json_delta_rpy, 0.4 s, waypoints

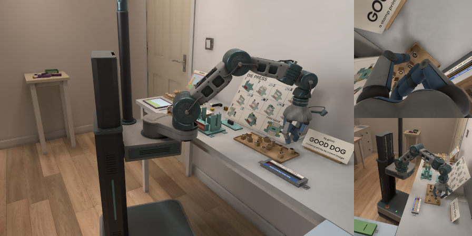R 598 -271 71, 0 0 -100, -97 -22 0, 25, tips 0 -22 158, -22 0 94, 0 22 158, 16 0 122. Base. Camera -178 -1048 528, 28 89 -36, 96 -29 2

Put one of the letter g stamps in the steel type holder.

{"arm": {"position": {"x": 1.4, "y": -8.1, "z": -31.8}, "rotation": {"roll": -0.2, "pitch": -0.2, "yaw": -0.3}, "thumb": {"thumb_x": 0.0, "thumb_y": -0.3, "thumb_z": -0.1}, "index": {"index_x": -0.9, "index_y": 0.0, "index_z": 4.0}, "middle": {"middle_x": 0.0, "middle_y": -0.1, "middle_z": 0.0}, "ring": {"ring_x": 8.4, "ring_y": 0.0, "ring_z": -16.0}}, "base": {"forward": 0.2, "left": 0.0, "turn_left": 0.0}}
